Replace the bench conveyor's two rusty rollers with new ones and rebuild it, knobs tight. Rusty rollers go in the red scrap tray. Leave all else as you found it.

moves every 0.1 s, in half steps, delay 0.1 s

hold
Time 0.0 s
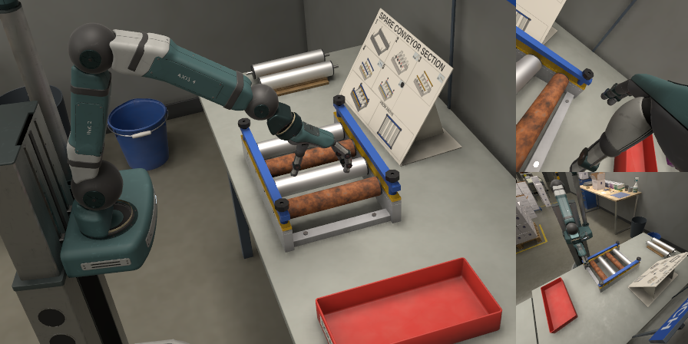C538 R501754573500600501600500504096t515488623i524605624m506606625e395659564

hold
Ri501500500
Ri502500500m501500500
Rm502500500
Rm502500500
hold
Ri501500500
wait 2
R500498500
R500492500e500492500
R500484500e500484500
R500478500e500476500
R500472500e500470500
R500466500e500464500
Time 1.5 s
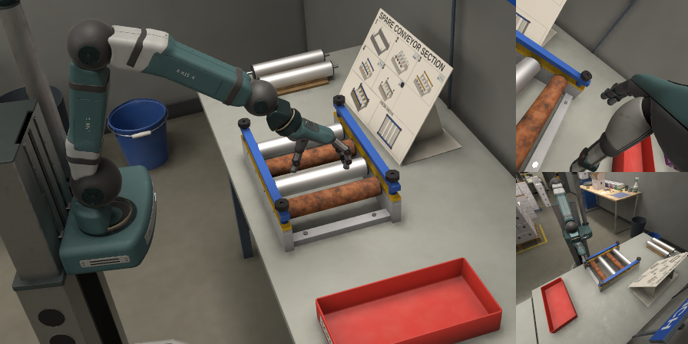C538 R501750573500600501600500504096t515488623i524605624m506606625e395654564

R500458500e500460500
R500452500e497458500
R500450500e494458500
R500454500e497460500
R500458500e500460500
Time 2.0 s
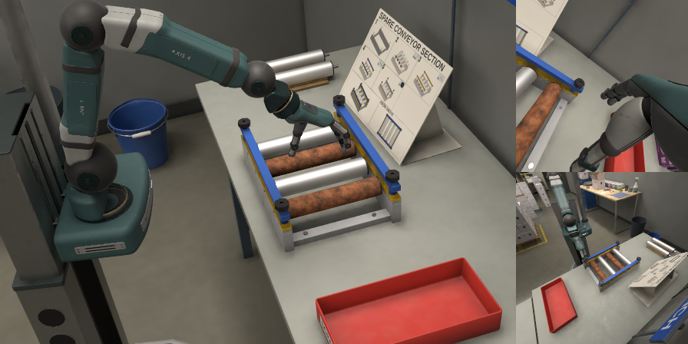C538 R501738573500600501600500504096t515488623i524605624m506606625e394643564

R500460500e500460500
R499462499e500460500
R499464499e503460500
R500460500e503458500
R500458500e500458500
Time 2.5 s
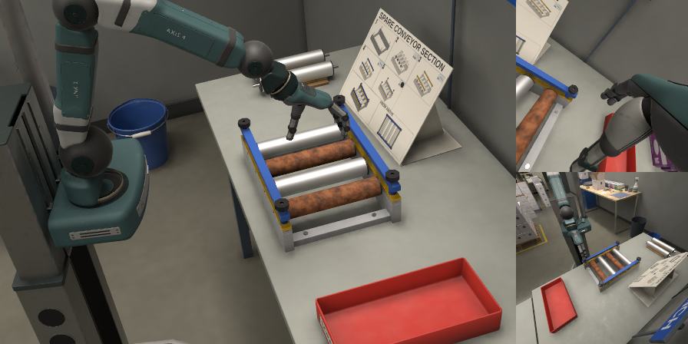C538 R501727573500600501600500504096t515488623i524605624m506606625e394632564

R500456500e500458500
R500458500e500458500
R500458500e500458500
R500460500e500458500
R500458500e500458500
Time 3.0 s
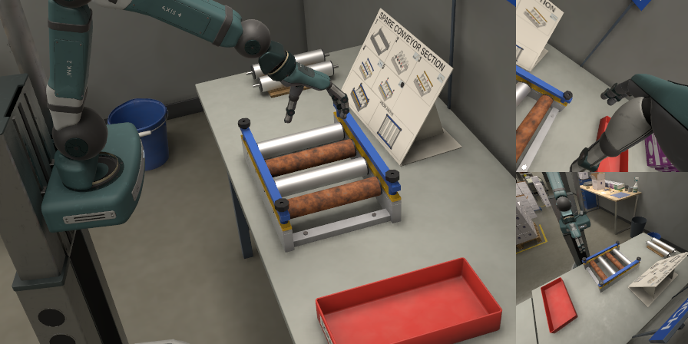C538 R501715573500600501600500504096t515488623i524605624m506606625e394620564

R500458500e500458500
R500460500e500458500
R500458500e500458500
R500458500e500458500
R500458500e500458500
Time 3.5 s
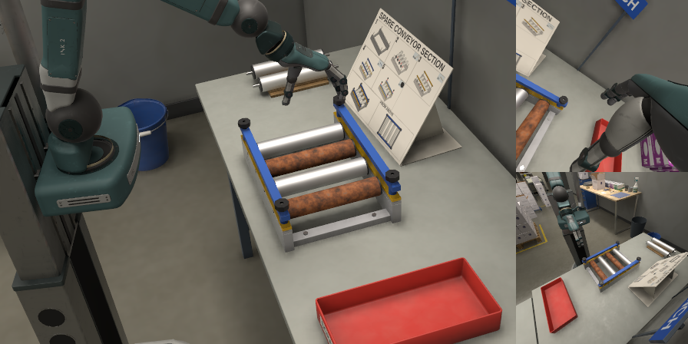C538 R501703573500600501600500504096t515488623i524605624m506606625e394609564

R500460500e501460499
R501458499e500460500
R501458499e500460500
R500462500e500460500
R500462500e500460500
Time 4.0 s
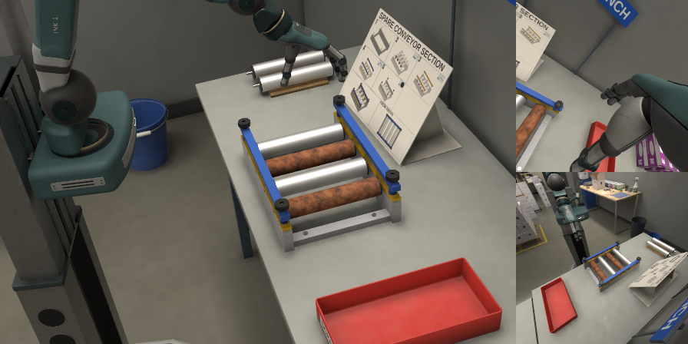C538 R501692573500600501600500504096t515488623i524605624m506606625e394598564

R500460500e500460500
R500460500e500460500
R500460500e500460500
R500460500e500460500
R500460500e500460500
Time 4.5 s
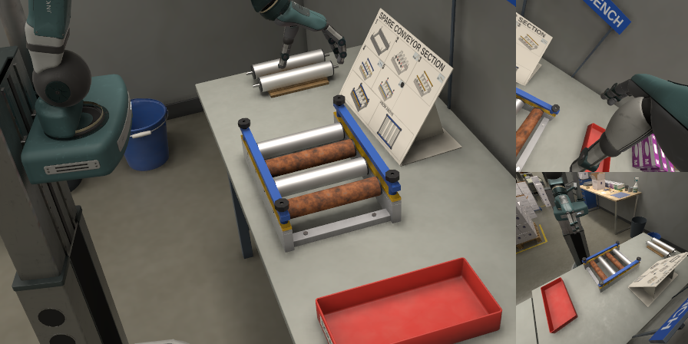C538 R501681573500600501600500504096t515488623i524605624m506606625e394587564

R499460499e500460500
R499460499e500460500
R500462500e500460500
R500468500e503462500
R500474500e506462500
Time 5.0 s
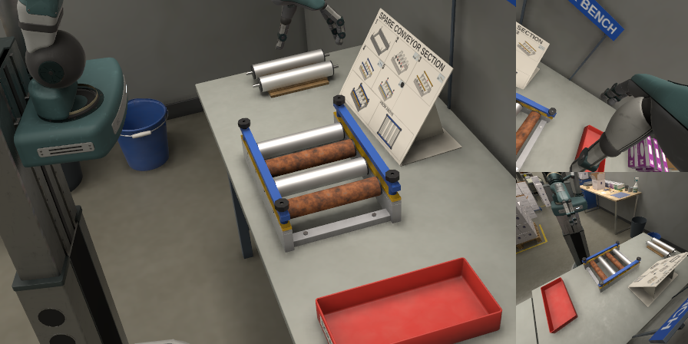C538 R501671573500600501600500504096t515488623i524605624m506606625e395576564

R500480500e504472502
R500486500e500486500
hold
hold
hold
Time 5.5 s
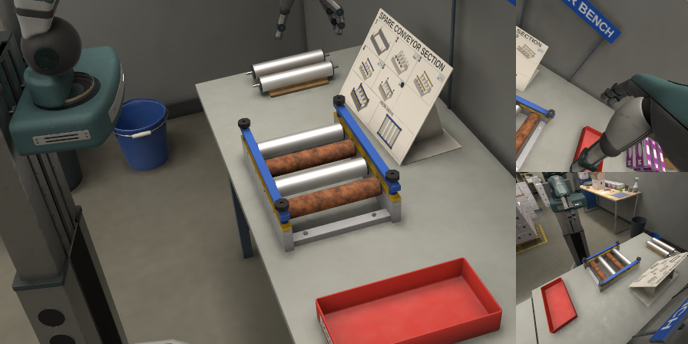C538 R501667573500600501600500504096t515488623i524605624m506606625e395572564

hold
R494512500t500503501i500495501m500498500
R486528499t500513503i499491503m500493501
R476546498t500510501i500493501m500490500
R468562495t500508500i500489500m500489500
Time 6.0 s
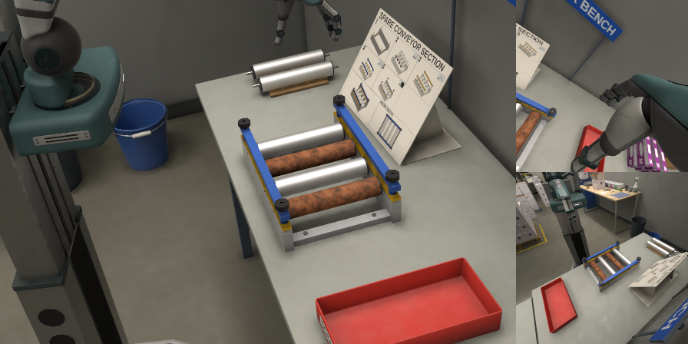C538 R498673573500600501600500504088t515497625i524599626m506600626e396572564

R462574494t500508499i500493499m500489499
R459578494t500509500m500489500
R463570496t500505500i500495499m500495500
R470556498t500505500i500497500m500495500
R479542498i500496500
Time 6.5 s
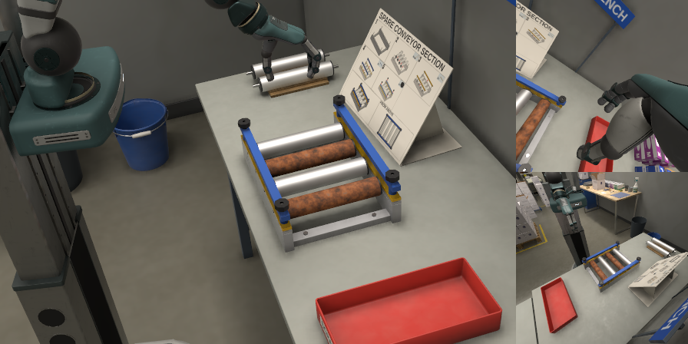C538 R488692572500600500600500504067t515506625i524588626m506588625e401574564

R483530497t500503500i500496500m500496500
R480536496500502500500
R475548496t500506500i500498500m500496500
R468566497t501518498i500493499m500491498
R461578496t500502500i500499500m500498500
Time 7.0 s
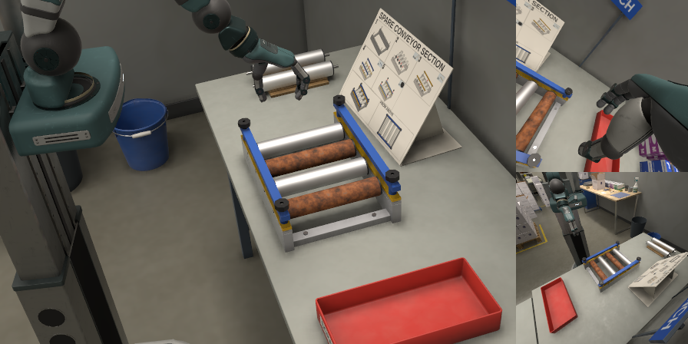C538 R482705571500600501600500503053t515514624i523583626m506581625e408576564

R461578496t500496500i500499500m500502500
R465568494
R472552496
R482534498
R492518500
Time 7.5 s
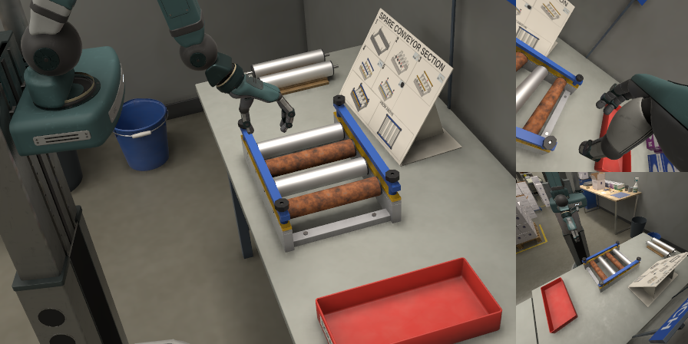C538 R474721570500600500600500503057t515511624i524582626m506583625e422583565

hold
hold
hold
B500500502
B500500508
B500500516
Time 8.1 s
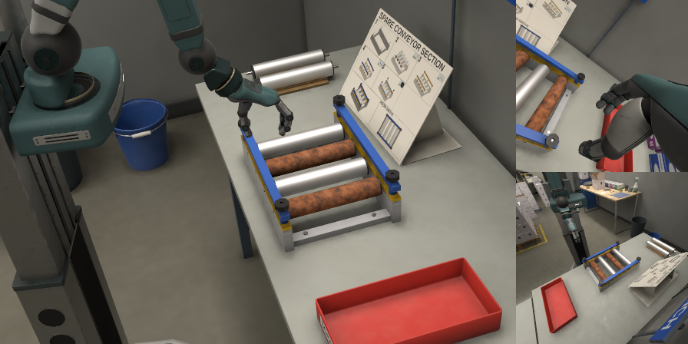C538 R473722571500600500600500504057t515511624i524582626m506583625e422584565

B500500525
R499498501 B500500533
B500500541
B500500548
B500500555
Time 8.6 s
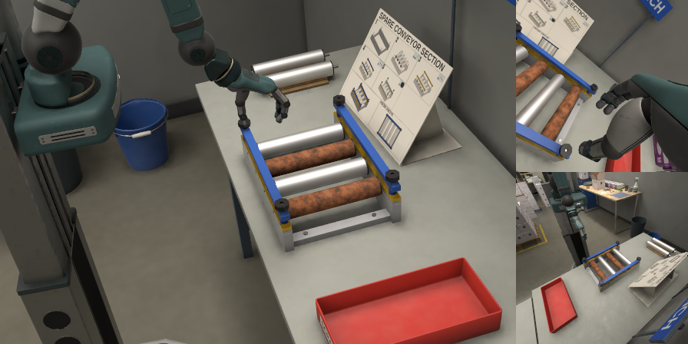C538 R471722586500600500598500517057t515511624i524582626m506583625e421584573

B500500561
R499500501 B500500566
B500500571
B500500575
R500500500 B500500578
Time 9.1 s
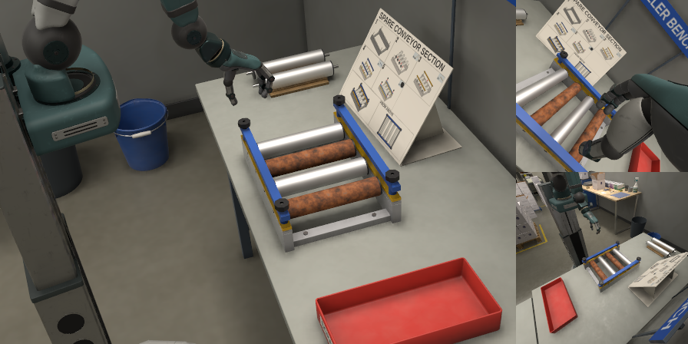C538 R461722614500600500591500542057t515511624i524582626m506583625e416584589

B500500580
B500500581
B500500582
B500500581
B500500580
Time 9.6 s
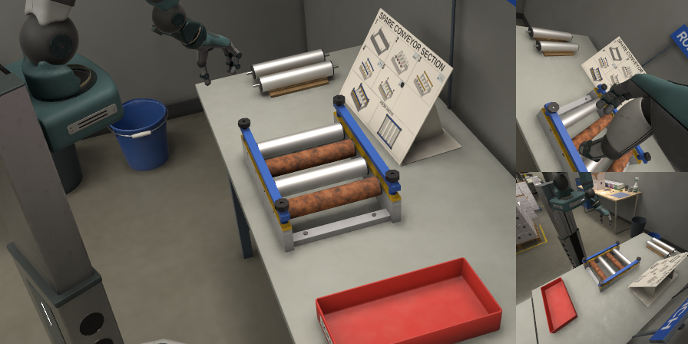C538 R440722642500600500574500568057t515511624i524582626m506583625e406584604

B500500578
B500500574
B500500570
B500500565
B500500561
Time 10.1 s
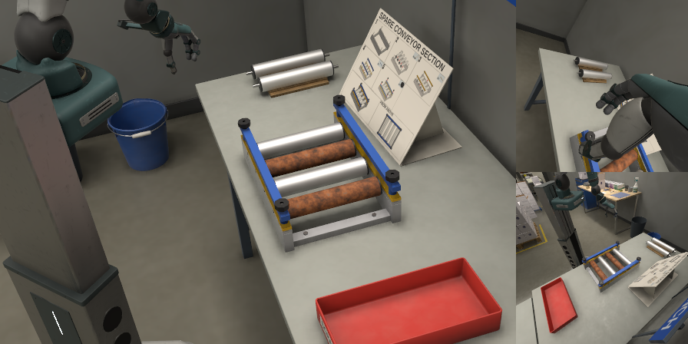C538 R416722661500600500552500585057t515511624i524582626m506583625e392584615

B500500554
B500500547
B500500539
B500500532
B500500524
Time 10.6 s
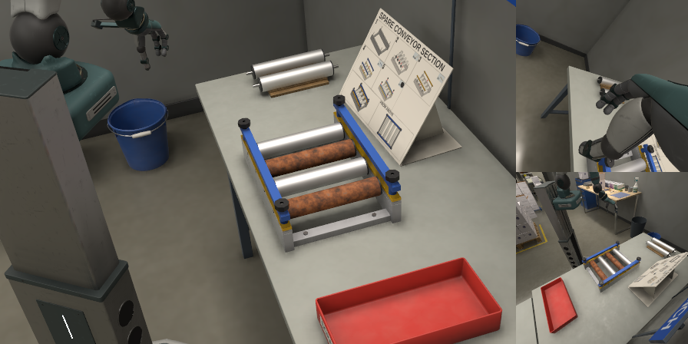C538 R398722669500600500537500593057t515511624i524582626m506583625e383584620

R503500500 B500500515
B500500506
B502500497
B505500486
B508500474
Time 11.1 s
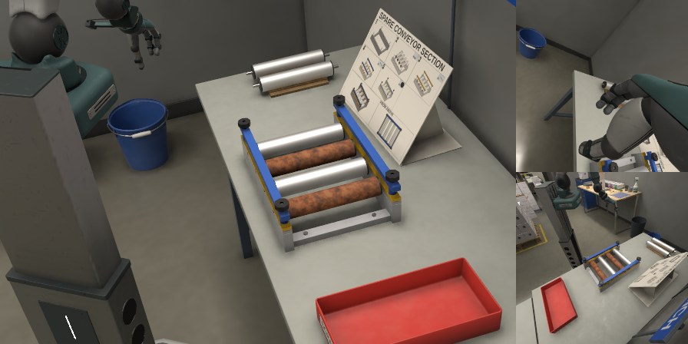C538 R397721670500600500536500593057t515511624i524582626m506583625e383584621

B512500463
R503500500 B516499452
B520499443
B522499437
B524498431
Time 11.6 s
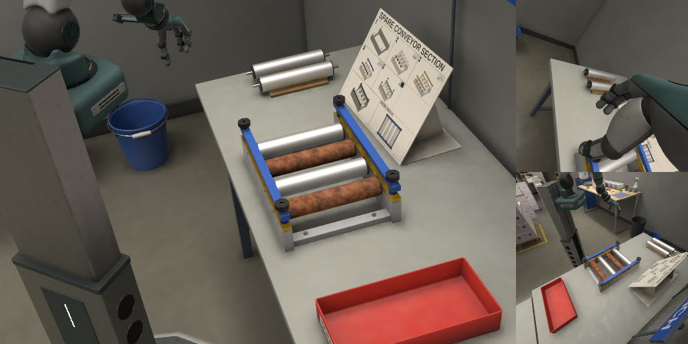C538 R421722670500600500553500585057t515511624i524582626m506583625e397584624

R501500499 B525498425
B526498424
B526498424
B526498424
B526498427
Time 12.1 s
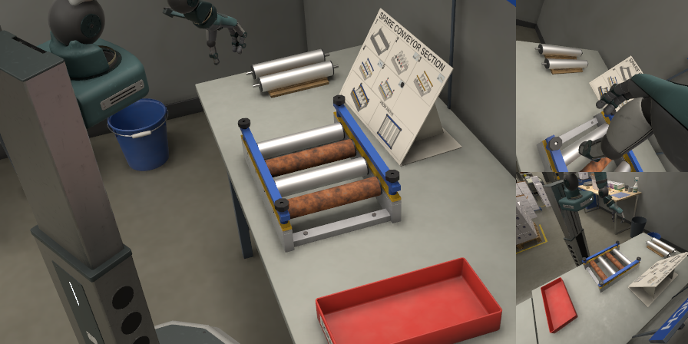C538 R456722660500600500575500566057t515511624i524582626m506583625e420584623

B524498432
B522499438
B519499445
B516499453
B512499463
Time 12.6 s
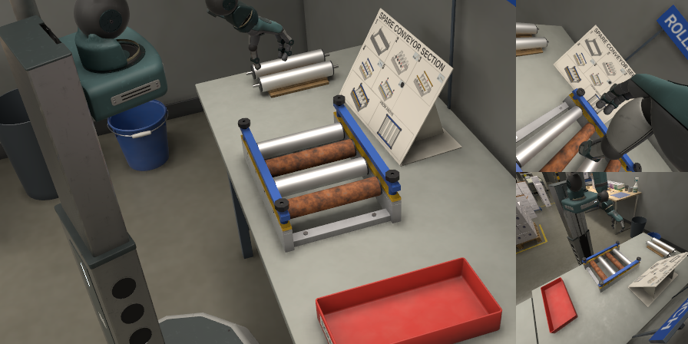C538 R481722646500600500588500547057t515511624i524582626m506583625e437584619

B509499475
R497500500 B505499486
hold
hold
hold
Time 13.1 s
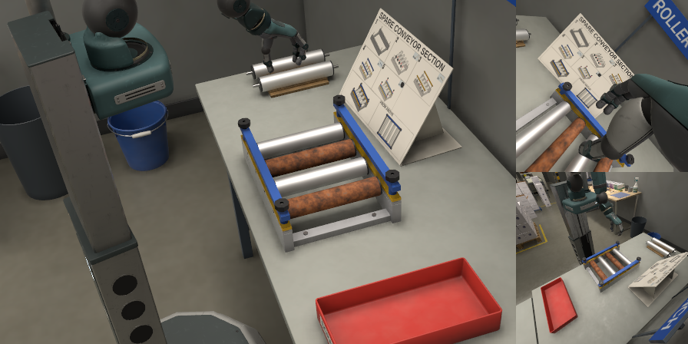C538 R485722643500600500590500543057t515511624i524582626m506583625e441584617

hold
R501500501
hold
hold
hold
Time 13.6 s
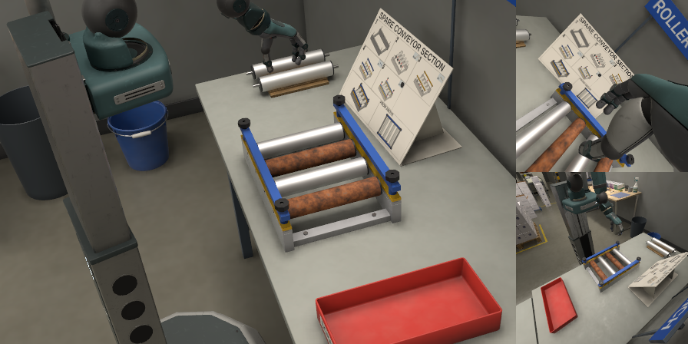C538 R485722643500600500590500543057t515511624i524582626m506583625e441584617

hold
R491512505500496500500 B500500500
R480528513500494500500
R467546523500488500500
R458560531499484499500
R452568534500482500500
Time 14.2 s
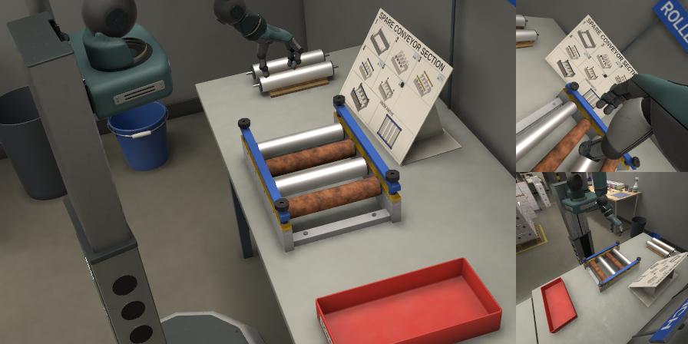C538 R480729646500600500587500549057t515511624i524582626m506583625e448591625

R451568535500484500500
R459554530500486500500
R469540523500488500500
R474532519500490500500
R474534519500490500500
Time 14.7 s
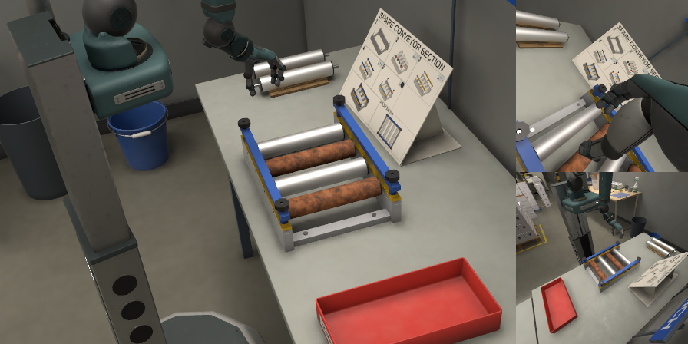C538 R470744653501600499580500560057t515511624i524582626m506583625e454604638

R465548524500486500500
R455564531500482500500
R451568535500480500500
R452564534500480500500
R462550527501484499500
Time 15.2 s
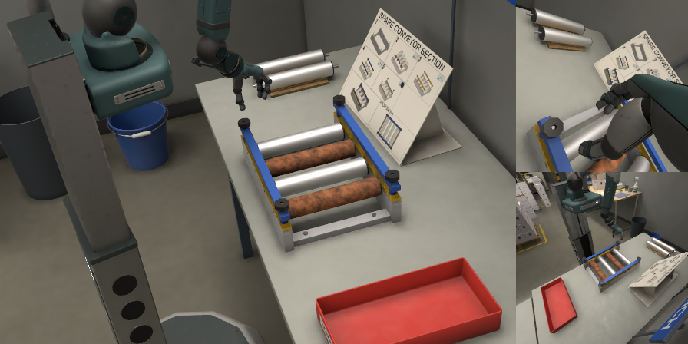C538 R459759661501600498570500572057t515511624i524582626m506583625e454622653

R474534519501490499500
R484518509
hold
R499500501500500500500
hold
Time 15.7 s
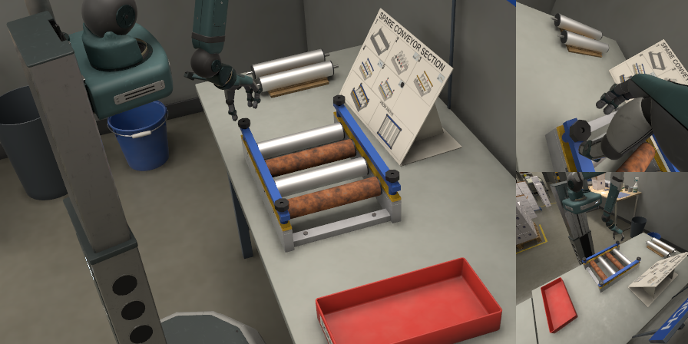C538 R454766664502600499565500576057t515511624i524582626m506583625e453628657

hold
R497508500501502501500
R496520498
R496530498501502501500
R497536500501502501500
R497534500
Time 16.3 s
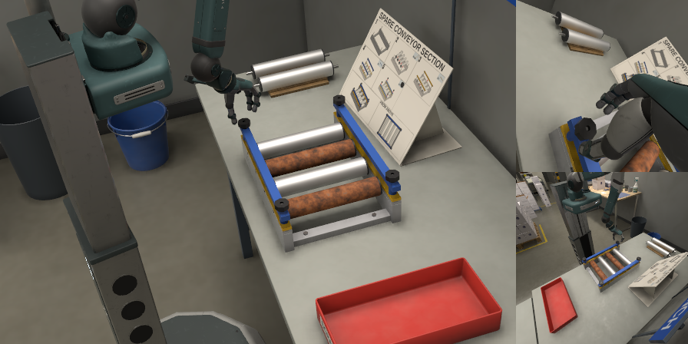C538 R453771664501600500566500575057t515511624i524582626m506583625e454635659

R499526499
R499512499
hold
R500500500
hold
R504500502500502500500
